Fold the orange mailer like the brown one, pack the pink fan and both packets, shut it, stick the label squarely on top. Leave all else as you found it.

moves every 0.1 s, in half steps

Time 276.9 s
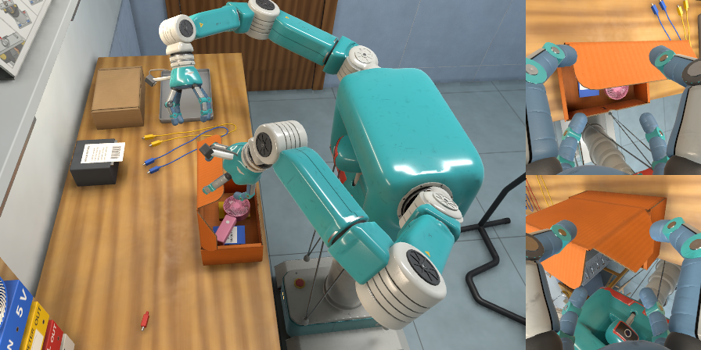C549 R463679453517578440571533562083t500451623i549500623m500548623r452500623e503654535 L487667394451581533439441553083t500548623i549500623m500452623r452500623e554636318

L479502473517508473500
L477506475517508473500
R504498498 L477512479517506473500
R511498483500500502500 L477518483515506473500
R518496467 L477522485515508473500
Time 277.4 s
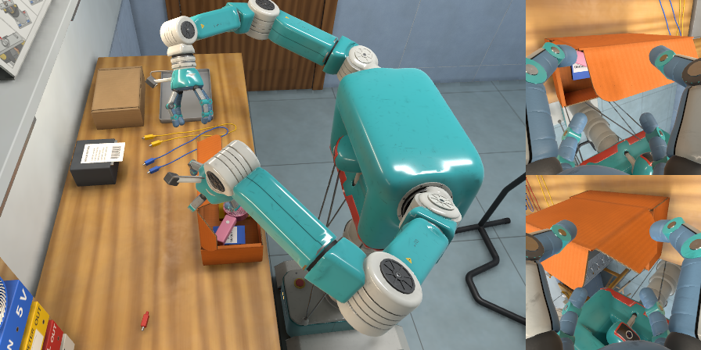C549 R464679451516578440571533562083t500451623i549500623m500548623r452500623e503654534 L480670387478584550427452549083t500548623i549500623m500452623r452500623e548643318

R522496459500498504500 L479526487515508473500
R522498457e499488482 L479530489515506473500
R522496459500500504500 L480530491517506473500
R522496463 L484528493515506475500
R515498477 L490516497509504485500
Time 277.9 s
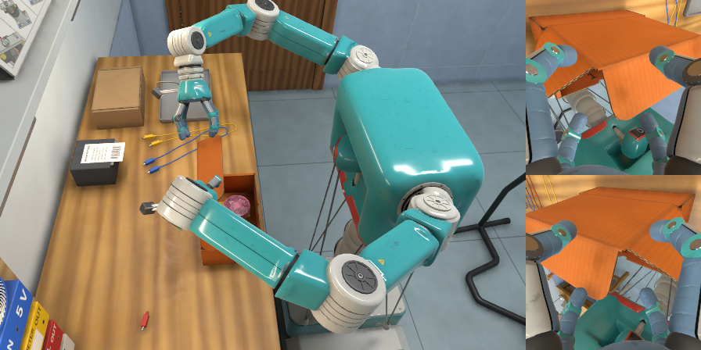C549 R469679441515579440569535563083t500451623i549500623m500548623r452500623e503651529 L475678385501579562420464548083t500548623i549500623m500452623r452500623e539651322

R506496494498500500500 L498504500
hold
hold
R502522498502500494500 L502520500500500494500
R504544496501500488500 L502542502499500486500e492514504
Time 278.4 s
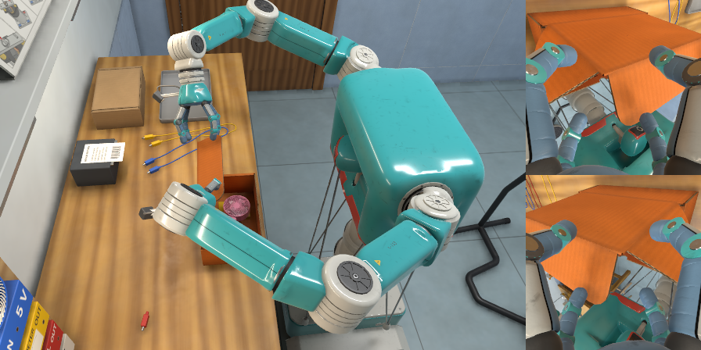C549 R470683439517578440571533563083t500451623i549500623m500548623r452500623e502652529 L475682385506578563418467548083t500548623i549500623m500452623r452500623e537653323

R514546497501500480500 L512546503501500480500e492516502
R526538503501500476500 L526536505503500478500
R534536504499500474500 L536534504507498476500
R534538504497502472500 L534538504511498473500
R526540503493506472500r502500500 L526538505515496473500
